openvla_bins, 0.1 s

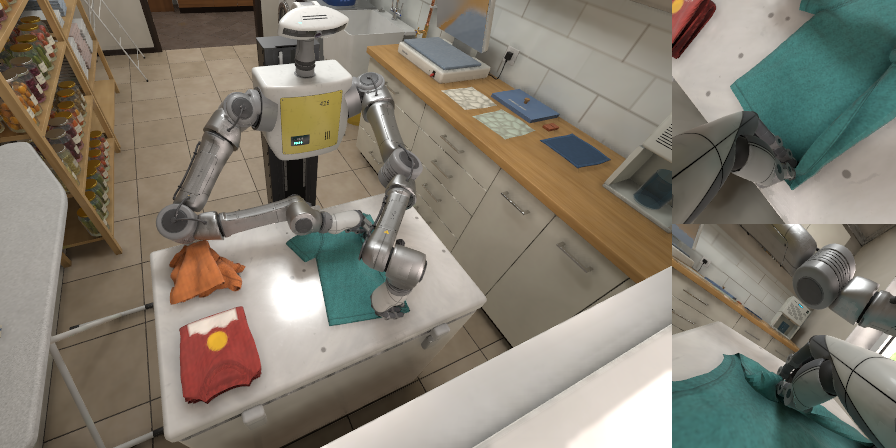R 84 29 1046, 46 51 73, 87 -44 -24, 0, tips 20 55 129, 26 64 136, 7 58 135, -11 54 131. L 171 226 886, 53 47 71, 82 -48 -31, 0, tips 17 -42 135, 26 -54 136, 9 -56 136, -11 -51 132. Base. Camera 829, 9 -66 -74

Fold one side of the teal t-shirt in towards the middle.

126 128 128 126 121 134 0 126 118 134 129 135 132 128 134 130 128 132 128 127 128 128 126 121 134 0 126 140 136 130 118 133 129 122 130 128 123 128 128 128 128
